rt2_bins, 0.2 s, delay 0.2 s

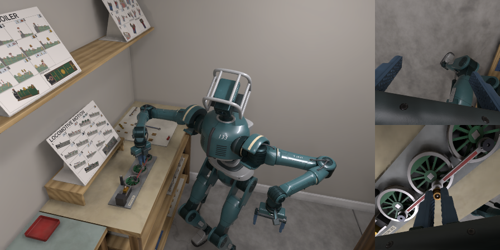R 377 -306 88, 0 0 -100, -100 -4 0, 12. L 189 420 33, 0 0 -100, 42 -91 0, 110. Base. Camera 1050 703 1107, -61 -59 -54, -71 71 2

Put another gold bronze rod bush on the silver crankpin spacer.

0 128 128 124 128 128 128 255 128 128 128 128 128 128 0 128 128 128
